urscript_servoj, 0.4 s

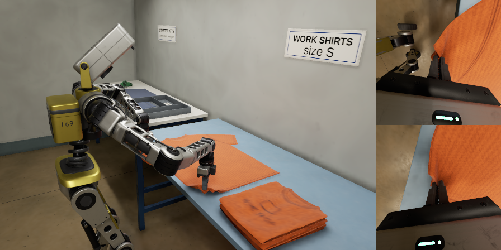R joints 50 55 -64 90 -112 83 -98, 448 -326 29, 0 -1 -100, 77 64 -1, 4. L joints 77 42 -108 118 68 -72 -21, 336 142 29, 0 0 -100, 98 -21 0, 4. Torso joints 443. Base. Camera -183 -1213 724, 48 81 -34, 86 -51 2
servoj([0.8685, 0.9647, -1.1124, 1.5769, -1.9564, 1.4400, -1.7173]) # right
rq_move(246) # right
servoj([1.3354, 0.7303, -1.8849, 2.0550, 1.1803, -1.2507, -0.3611]) # left
rq_move(247) # left
set_torso([0.443])
set_base([0.000, 0.000, 0.0000])

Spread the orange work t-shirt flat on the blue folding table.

servoj([0.8083, 1.0672, -1.1114, 1.7400, -1.9513, 1.4159, -1.6452]) # right
rq_move(252) # right
servoj([1.3091, 0.7569, -1.9045, 2.1811, 1.1074, -1.2797, -0.2533]) # left
rq_move(253) # left
set_base([0.000, 0.000, -0.0002])
